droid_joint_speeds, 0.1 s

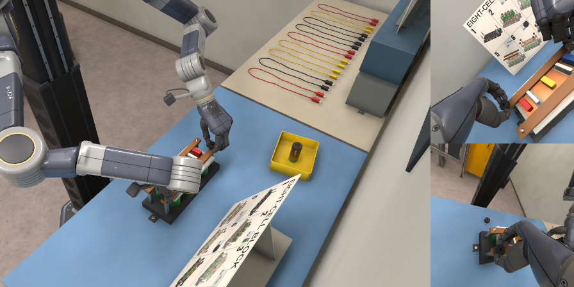R joints 26 69 -91 57 106 -93 -115, 458 -122 115, 0 -1 -100, -83 55 -1, 18, tips 15 28 124, 24 60 126, 6 62 126, -10 40 62, -21 40 56. L joints 51 46 -100 106 18 -69 49, 460 99 114, 0 1 -100, -98 21 1, 18, tips 16 -31 124, 24 -64 125, 6 -63 126, -10 -40 61, -21 -40 55. Torso joints 722. Base. Camera 830 -519 889, -34 59 -73, 83 55 5

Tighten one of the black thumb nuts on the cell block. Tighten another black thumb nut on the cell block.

[0.72, -0.16, -0.08, 0.75, -0.09, 0.93, 1.47, 0.97, 0.000, 0.000, 0.000, 0.000, 0.000, 0.000, 0.000, 0.000, 0.000, 0.000, 0.000, -0.012, -0.002, -0.001, -0.012, -0.01, 0.83, -0.21, -0.36, 1.85, 1.13, -2.03, 0.97, 0.000, 0.000, 0.000, 0.000, 0.000, 0.000, 0.000, 0.000, 0.000, 0.001, -0.004, -0.016, -0.002, -0.006, -0.012, -0.004, 0.000, 0.000, 0.00]
